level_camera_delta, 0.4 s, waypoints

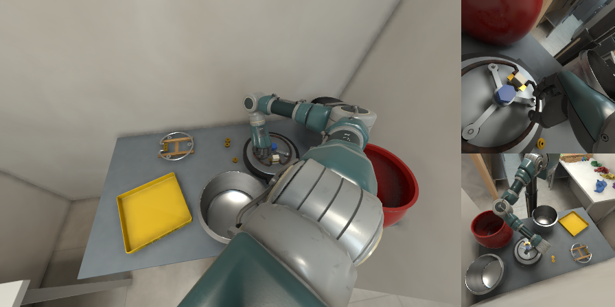R 137 623 430, 1 100 1, 29 0 -96, 29, tips 15 25 125, 24 69 125, 6 70 126, -10 41 66, -21 39 60. Base. Head -48 56. Camera 734, 0 83 56, 100 0 0

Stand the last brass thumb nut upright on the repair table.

R427499512506506472511t500494500i500506500m500505500r500500499l500500499 B500500500 E500500
